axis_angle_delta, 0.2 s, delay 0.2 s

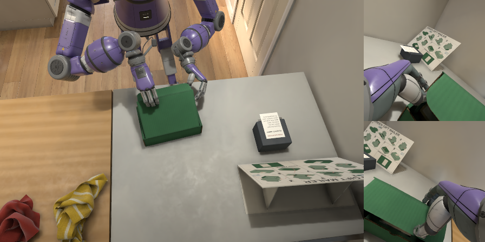R 427 -48 172, 16 14 -98, 99 0 16, 60, tips 15 9 125, 21 84 125, 4 84 125, -13 85 121. L 437 112 111, 74 -46 -50, -52 -85 0, 3, tips 16 -37 125, 21 -56 126, 4 -53 125, -12 -51 121. Base. Camera 991 -73 1030, -44 11 -89, 25 97 -1

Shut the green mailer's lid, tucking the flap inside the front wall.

right position: 0.0 0.0 -0.1; gripper: 6.0; thumb: 0.0 0.0 0.0; middle: -0.1 0.0 0.0; ring: 0.0 0.0 0.0
left position: 0.0 0.0 -0.1; rotation: -0.12 0.47 -0.88 0.3; gripper: 0.7; thumb: 0.0 0.3 0.0; index: 0.0 -0.3 0.0; middle: 0.0 -0.2 0.0; ring: 0.0 -0.3 0.0
base: 0.0 0.0 0.0
